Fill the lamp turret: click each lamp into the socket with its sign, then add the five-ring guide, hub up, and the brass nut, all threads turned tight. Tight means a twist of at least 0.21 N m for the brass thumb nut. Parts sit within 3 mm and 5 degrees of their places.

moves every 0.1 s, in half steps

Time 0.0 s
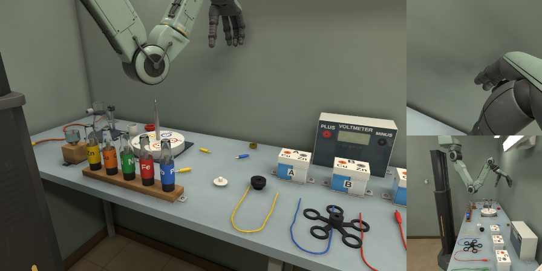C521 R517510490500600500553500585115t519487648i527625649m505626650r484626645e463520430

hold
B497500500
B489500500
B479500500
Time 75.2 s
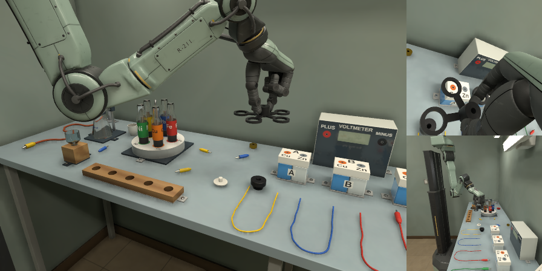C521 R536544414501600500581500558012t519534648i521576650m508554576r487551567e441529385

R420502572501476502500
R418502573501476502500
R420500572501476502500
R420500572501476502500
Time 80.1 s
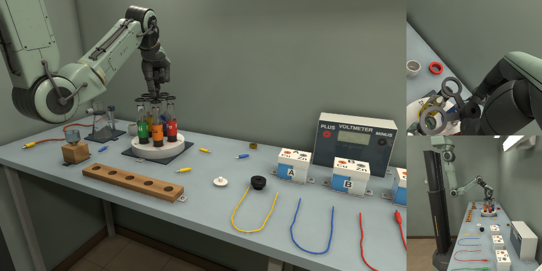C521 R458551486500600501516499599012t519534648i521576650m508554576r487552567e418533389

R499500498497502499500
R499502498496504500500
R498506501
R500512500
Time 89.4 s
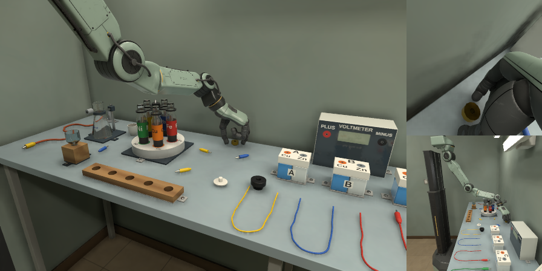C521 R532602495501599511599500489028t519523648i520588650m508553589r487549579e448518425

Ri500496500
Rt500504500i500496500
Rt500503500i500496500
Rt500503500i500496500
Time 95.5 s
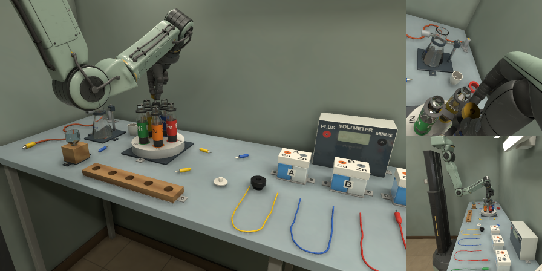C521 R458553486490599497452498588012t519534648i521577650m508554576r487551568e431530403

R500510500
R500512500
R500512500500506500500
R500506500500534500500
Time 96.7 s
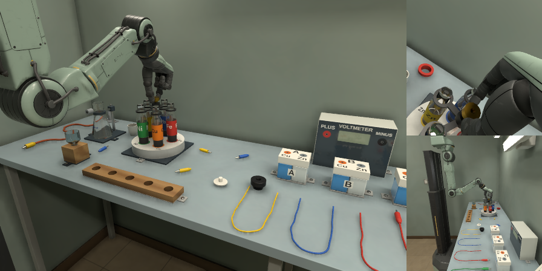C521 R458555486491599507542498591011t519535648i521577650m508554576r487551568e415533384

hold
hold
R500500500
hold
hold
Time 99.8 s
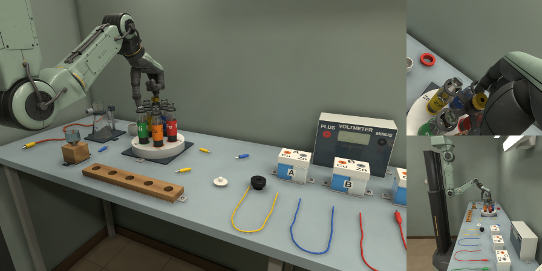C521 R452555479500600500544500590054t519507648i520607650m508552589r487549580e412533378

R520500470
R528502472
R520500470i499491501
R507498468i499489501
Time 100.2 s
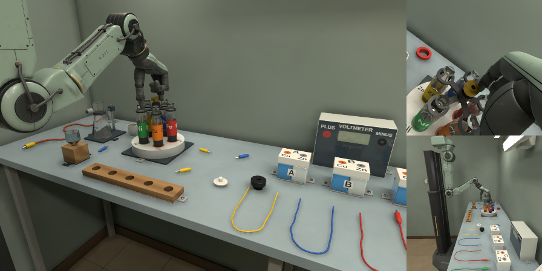C521 R456555474500600500544500590056t519507648i518612649m508552589r487549580e410533376

R493500472i500489501
R481500479i501490500
R473500490i502492500
R470502501i502496500
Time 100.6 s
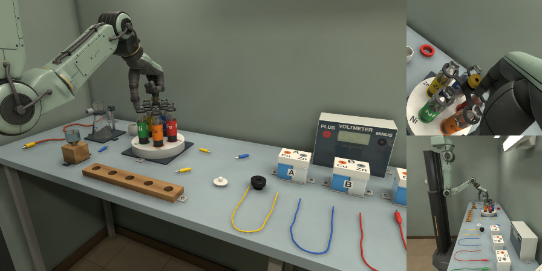C521 R453555470500600500544500590051t519507648i518601649m508552589r487549580e408532371

R471502510i502499501
R473502521i502502501
R483500526i501504500
R494500529i501506500
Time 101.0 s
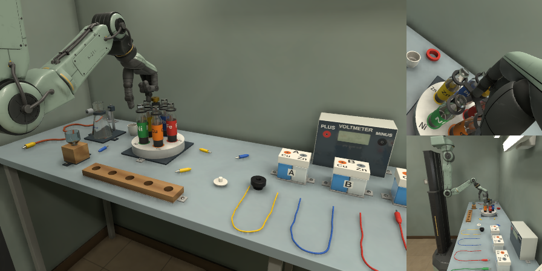C521 R447555474500600500544500590049t519507648i520597650m508552589r487549580e409532371

R507500524i500508500
R518500519i500510500
R528500512i498510499
R536500502i497510499
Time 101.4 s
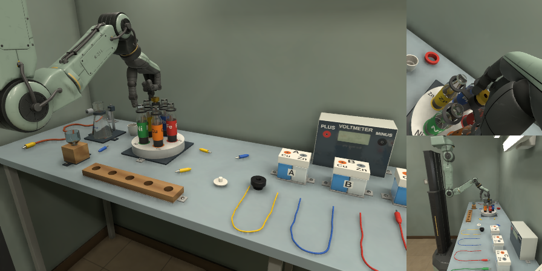C521 R450555478500600500543500590052t519507648i524604651m508552589r487549580e411533376

R539500491i497510499
R538500478i496503499
R524500470i496497500
R507500468i496494500
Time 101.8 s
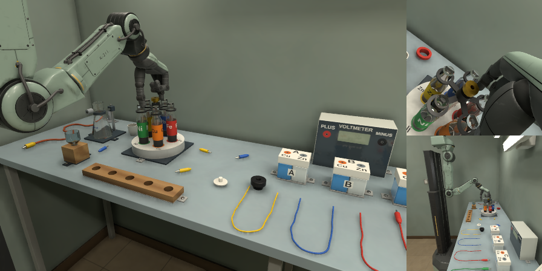C521 R457555474500600500544500590057t519507648i519613649m508552589r487549580e410533376

R491500473i497492500
R483500480i499492500
R475502489i501492501
R469502499i502493501
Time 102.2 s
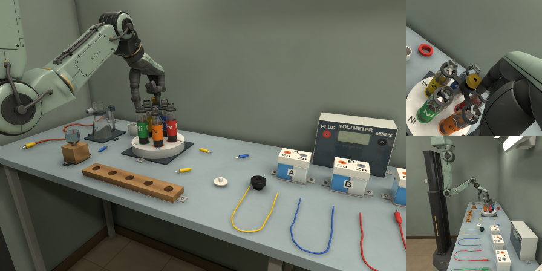C521 R454555470500600500545500589054t519507648i517608649m508552589r487549580e408532371

R465502511i502494501
R463502524i502498501
R476502530
R494502529i502504500
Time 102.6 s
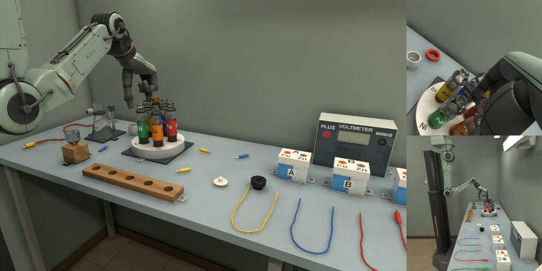C521 R447555474501600500544500590049t519507648i519598650m508552589r487549580e409532371

R510500524i501507500
R520500518i501509499
R528500512i499510499
R534502503i497511499
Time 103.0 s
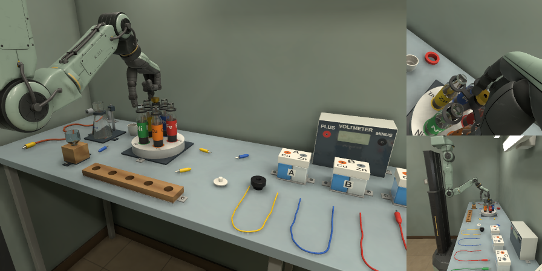C521 R450555478499600500543500591051t519507648i524602650m508552589r487549580e411533376

R539500491i497511499
R541500476i496506499
R528500469i496497500
R508500470i495493501
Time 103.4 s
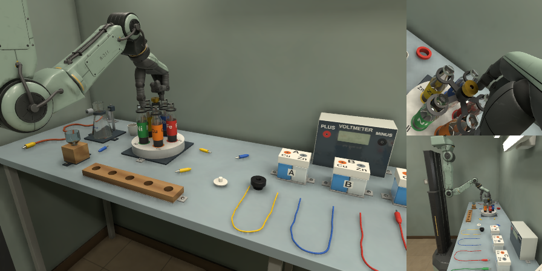C521 R457555473500600500544500590057t519507648i519613649m508552589r487549580e410533376

R489500474i497492501
R482500481i498493500
R476500491i501493501
R469502499i501494500
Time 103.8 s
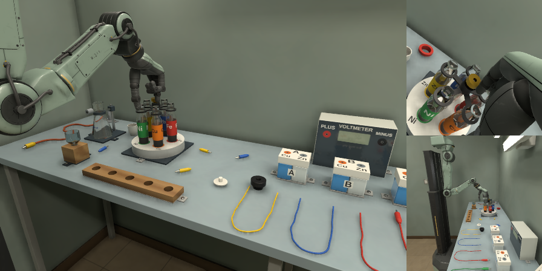C521 R454555469501600500545500589053t519507648i517606650m508552589r487549580e408532371

R465502511i502496501
R465502523
R476502530i502503500
R493502532i502505500
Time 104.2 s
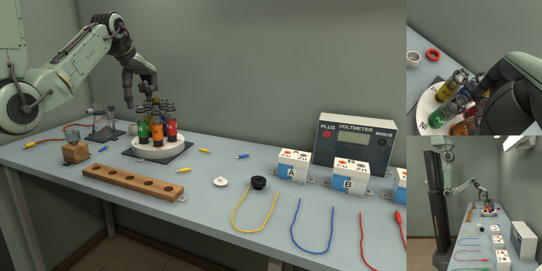C521 R447555474500600500544500590049t519507648i519599650m508552589r487549580e409532371

R511500526i501507500
R521500520i500509500
R528500512i499509499
R534500503i497510499
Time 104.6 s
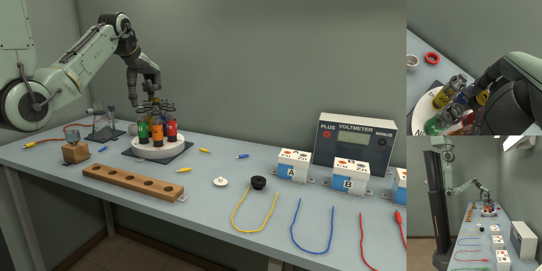C521 R450555478499600500542500591051t519507648i524602651m508552589r487549580e411533376

R533502497i497510499
R525502495i496505499
Ri496498499
Ri495495500
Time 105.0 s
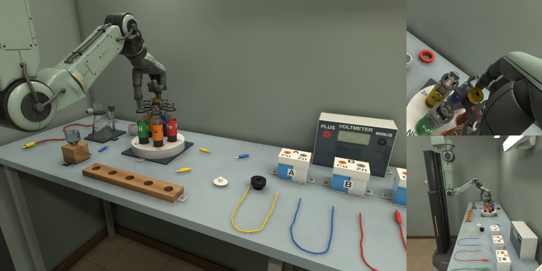C521 R454555477500600500543500590057t519507648i520614649m508552589r487549580e411533377

Ri496494500
Ri497492501
R502498496i499490501
R511498487i500489501
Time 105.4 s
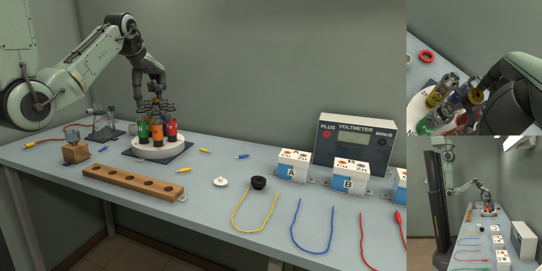C521 R454555477500600500544500590056t519507648i517613649m508552589r487549580e411533377

R517500478i501488501
R512500472i502487501
R503498470i502488501
R491498473i503489501
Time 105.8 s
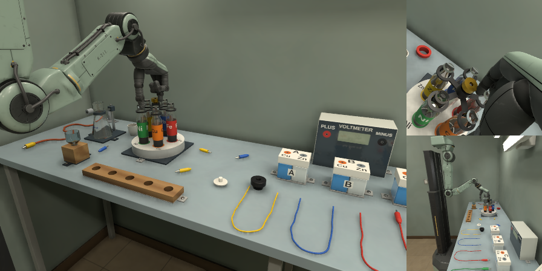C521 R456555473500600500544500590053t519507648i517605649m508552589r487549580e409533374

R481500479i503492501
R474502492i502498500
R471502503i500505500
R472500512i500507500
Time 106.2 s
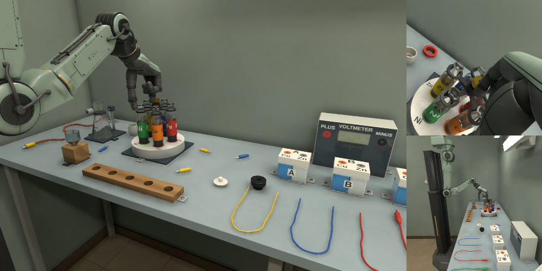C521 R450555470500600500544500590050t519507648i519599650m508552589r487549580e408532370

R476498519i500506500
R486498527i500507500
R497500530i500508499
R509500527i500510499
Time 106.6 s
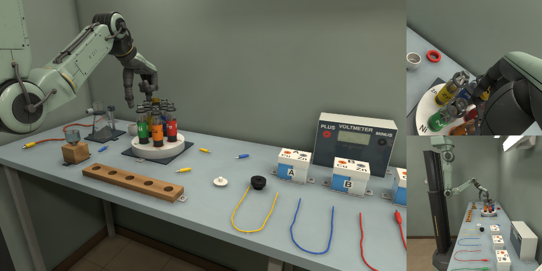C521 R447555475500600500544500590051t519507648i521601650m508552589r487549580e410533372

R521500520i499511499
R531500510i498509499
R537500499i497508499
R529500495
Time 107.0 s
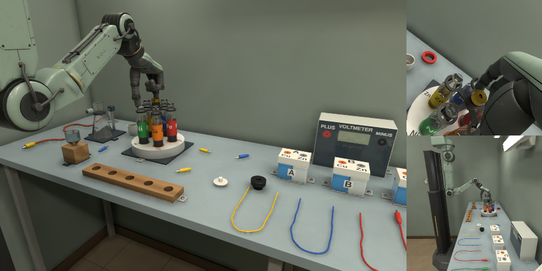C521 R453555478500600500543500590057t519507648i520614649m508552589r487549580e411533377

Ri497497500
Ri498494501
Ri498493501
Ri499491501
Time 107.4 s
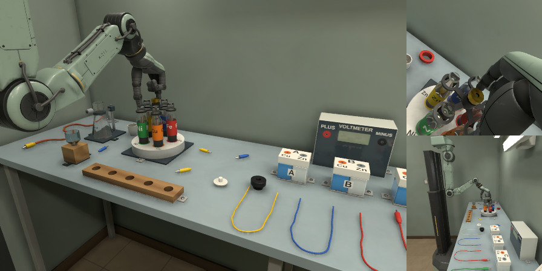C521 R453555478500600500544500590057t519507648i518614649m508552589r487549580e411533377

R504500495i499490501
R517500485i500489501
R526500478i500488501
R516500472i501488501
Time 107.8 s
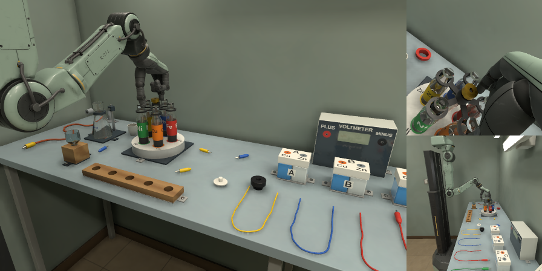C521 R457555475500600500544500590054t519507648i518607650m508552589r487549580e411533377

R502500471i501490500
R487502470i502494500
R475502473
R468500489i501503500
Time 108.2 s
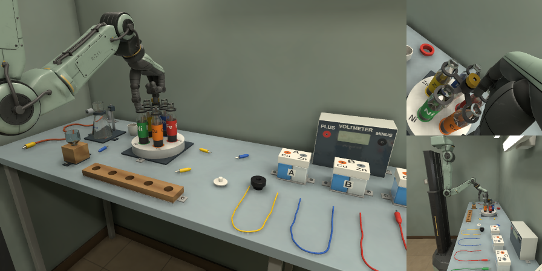C521 R454555469500600500544500590050t519507648i519599650m508552589r487549580e407532371

R467500503i500506500
R470500515i500506500
R475500524i500504500
R487500533
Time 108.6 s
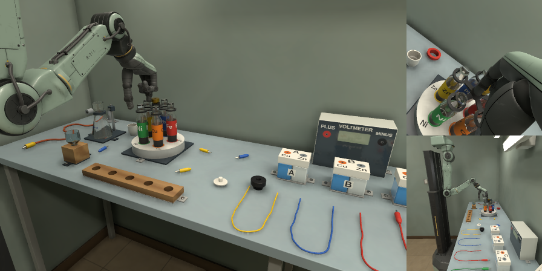C521 R447555473500600500544500590051t519507648i520603650m508552589r487549580e409532370

R503500537i500504500
R515500530
R523500519i499506500
R530500503i498506499
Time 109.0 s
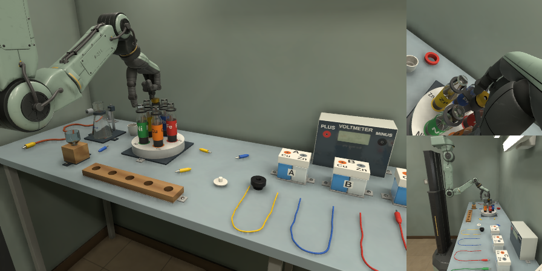C521 R450555478500600500543500590053t519507648i521605650m508552589r487549580e411533376

R535500493i498505499
R525500492
R514500492i496498500
Ri498495500
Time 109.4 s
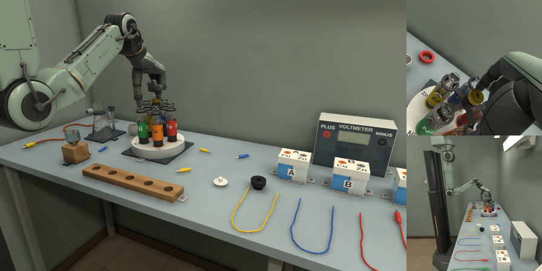C521 R454555478500600500543500590056t519507648i519612649m508552589r487549580e412533377

Ri499494501
R503500501500496500500t500503500i500496501
R508500514500482500500t500507500i501497501
R515500526500464500500t500510500
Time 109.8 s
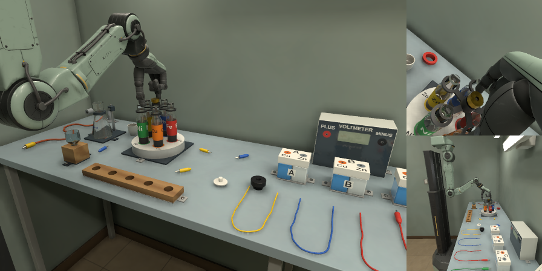C521 R455555480500600500534500594051t519511648i519609650m508552589r487549580e412533379

R518500531500448500500t500511500
R516500532500438500500t500511500
R510500522500430500500t500509500
R505498509500426500500t500499500i500496500r500500499
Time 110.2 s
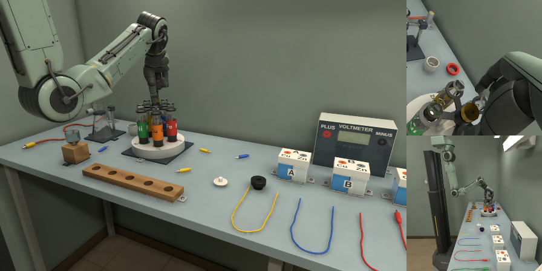C521 R458555485501600500485500599038t519523648i519609650m508552589r487549580e420533391

R503498501501424502500i500498500r500499500
R501500497499420503500t500499500i500496500
R500502500498420501500t500502500i500494500
R501504502500420500500i500491500
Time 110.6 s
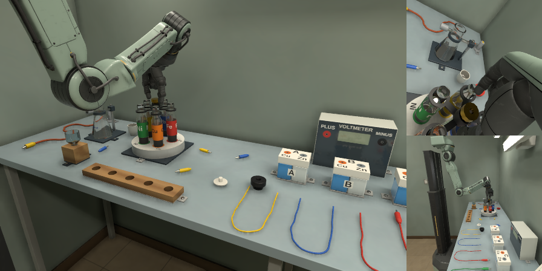C521 R458555485500600500436500577038t519521648i519605650m508552589r487548580e431530403

R500506500498440501500t500502500i500489500
R499504498498474501500t500502500i500489500
R499502498t500502500i500489500
R499500498t500502500i500495500
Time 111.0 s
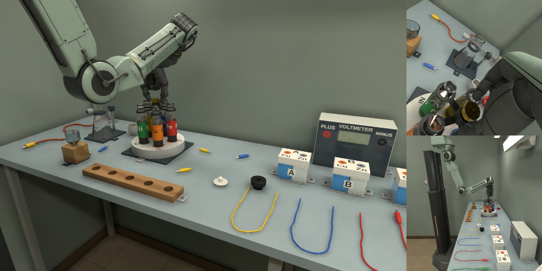C521 R458556485500600500418500557029t519523648i519591650m508552589r487548580e435528409

Rt500498500i500499500
Rt501505499i501494499m500500499r500501499
Rt500500501i500498500m500500501r500501500
Rt500501500i500498500
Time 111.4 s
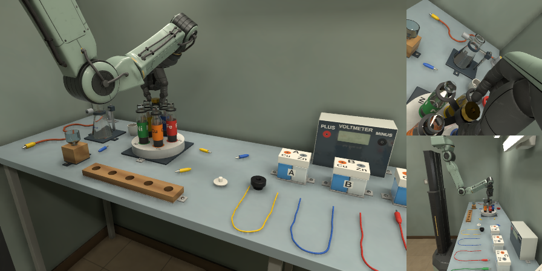C521 R458556485500600500418500557025t520525649i520587650m508552589r487549580e435528409

Rt500506499i500494499m500500499r500500498
Rt500502500i500498500m500501500r500499500
Rt500504500i500496500
Rt500502501i500498501r500500501
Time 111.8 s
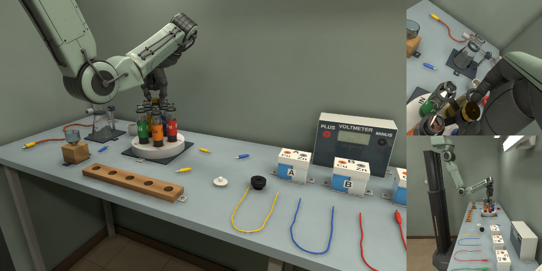C521 R458556485500600500418500557021t520528648i520584650m508553589r487548579e435528409

Rt500504500i500496500m500500501
Rt500504500i500496500
Rt499505500i500495500
hold
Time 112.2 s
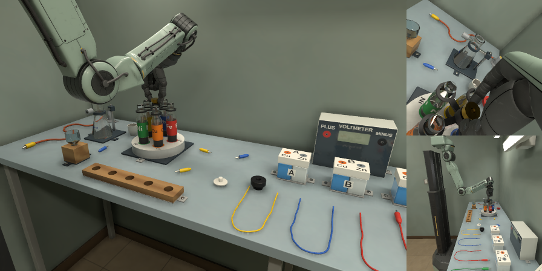C521 R458556485500600500418500557013t519533649i520580650m508552590r487548580e435528409

Rt500504500i500498500
Rt500502499i500497499
Rt501510497i502489497m500500498r500500498
Rt502517495i503481495m500499496r500500496
R500500500500502500500t502521494i504478493
R500500500500532500500t502520494m500500496r500500496
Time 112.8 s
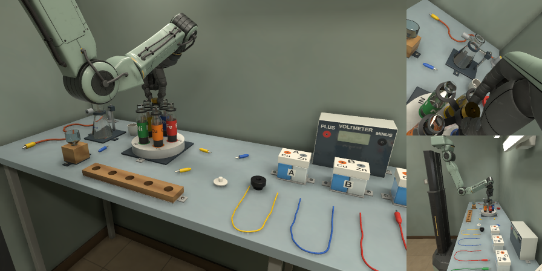C521 R458556486500600500418500558010t519535648i521577650m508552586r487548576e435528409

R500500500500572500500t502521494m500500496r500500497
R499500498500588500500m500500496r500500497
R500500500502590499500t506521494m500500496r500501497
R503500501501584497500
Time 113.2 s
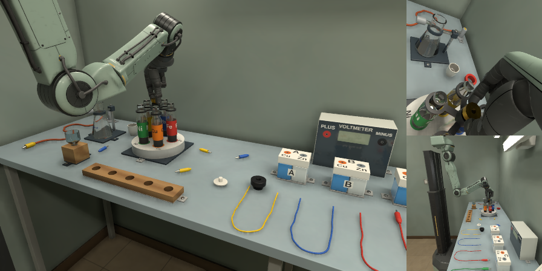C521 R457556485499600500466500594009t513536648i523576650m508552582r487549572e424532396

R503500501501578497500t511521494m500500496r500501497
R503500501502572499500
R502500499502568499500t510522494m500501497r500501497
R502500499500566500500
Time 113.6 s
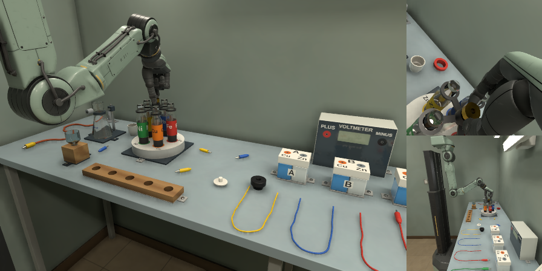C521 R457556486500600500521500598010t516535648i523577650m508552578r487550569e416533387

R502500499500566500500
R502500499499558498500t511522494i501480494m500501499r500501499
R503500498501534497500
Rt512522493
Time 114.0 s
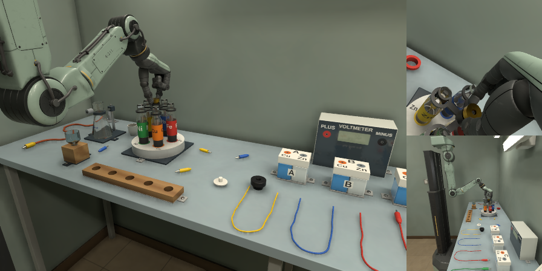C521 R457556486500600501556499583010t518535649i523576650m508554576r487551568e415533384

hold
hold
R502500499
R500500500498502501500
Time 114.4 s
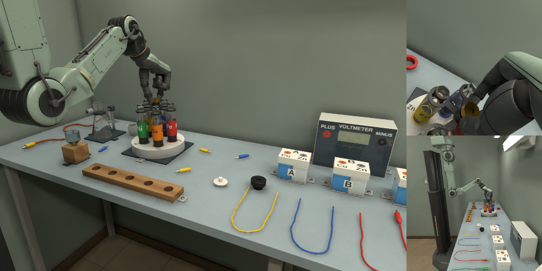C521 R458556485500600501557499582010t522536648i522576650m508554576r487551567e415533384

R500500500498520501500
R500500500498548501500
R500500500500564500500
R500500500500570500500
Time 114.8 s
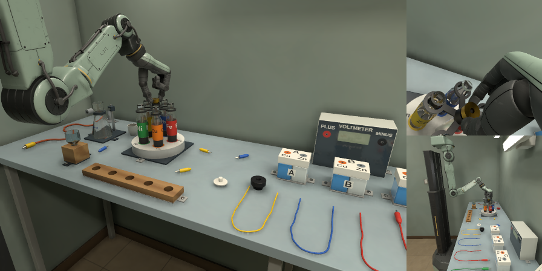C521 R458556485500600500575500566010t519536648i522576650m508554576r487551567e415533387

R500500500498572501500
R500500500497570499500
R500500500497566499500t514522493i501481493
R498498501500562500500
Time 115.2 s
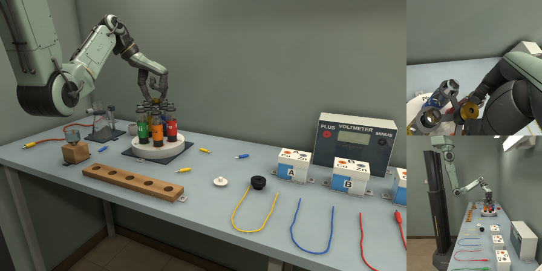C521 R458557485500600500598500520010t514536648i522576650m508554576r487551567e416532398

R497498506500550500500
R499498510500526500500t516521494i502484495
R499498510
R498498508501502502500
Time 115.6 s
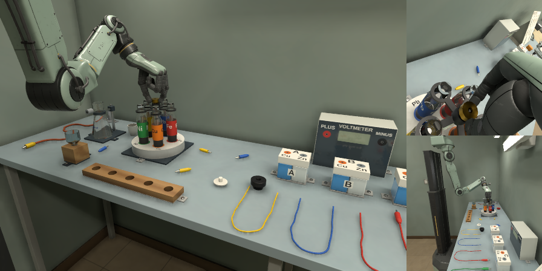C521 R458556484501600500600499491009t513537647i521575650m508554576r487551567e417531404

hold
hold
R499502503500500500500
hold
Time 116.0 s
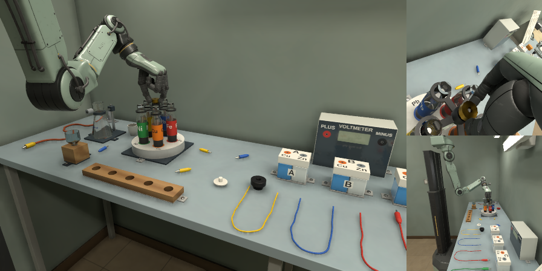C521 R458557484501600500600499490008t514537648i521575650m508554576r487551567e417531403

hold
hold
hold
hold
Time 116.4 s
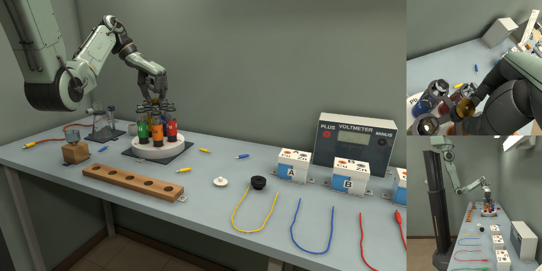C521 R457557483501600499599499490006t518539648i521574650m508554576r487551567e417531403

Rt508511497i501490497
Rt501502500i500498500
Rt500499500i500501500
hold
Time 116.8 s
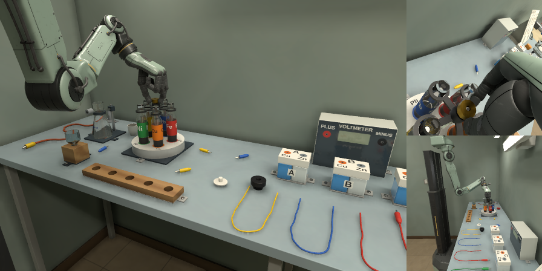C521 R458556483501600499599499490009t515537648i521576650m508554576r487551567e417531403

Rt502500500
Rt503500500i500500499
Rt504498500i500503500
Rt505493500i499508500m500501504r500498505
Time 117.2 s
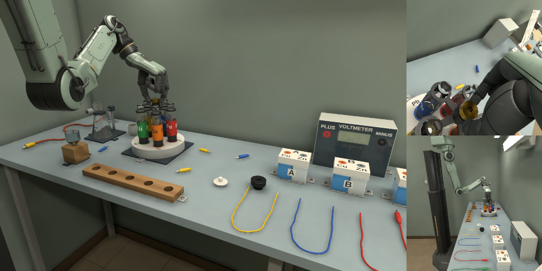C521 R458557484501600500599499490014t517533648i520579650m508554576r487551568e417531404

Rt505488500i499513500m500500506r500499506
Rt503486500i499512500m500500507r500499506
Rt500488500i499511500m500500507r500499507
Ri500506500m500499506r500499506
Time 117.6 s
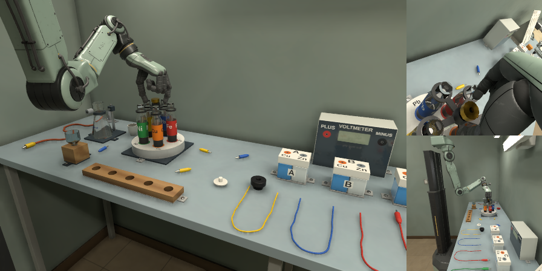C521 R458557485501600500600499490036t520519648i519594650m508554585r487549576e417531404

Rm500499505r500499505
Rm500499504
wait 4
Ri500501500
hold
